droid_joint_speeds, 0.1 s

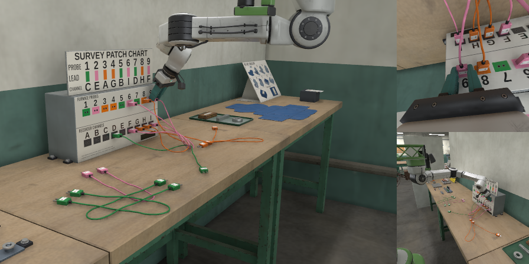R joints -26 89 100 77 -60 -60 -63, 993 -134 188, 58 0 -82, 0 100 0, 24. Torso joints 531. Base. Camera -16 1195 449, 50 -83 -24, -86 -52 2

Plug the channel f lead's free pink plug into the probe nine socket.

[0.01, 0.00, 0.00, -0.01, 0.00, 0.00, 0.01, 0.59, 0.000, -0.004, 0.001, 0.00]
